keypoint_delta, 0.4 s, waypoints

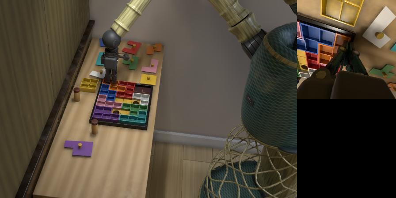R -95 1251 1586, 0 100 0, 10 0 100, 2. Camera 1291, 5 65 76, 100 -7 0

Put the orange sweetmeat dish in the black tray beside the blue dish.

R501501500498499484501499514
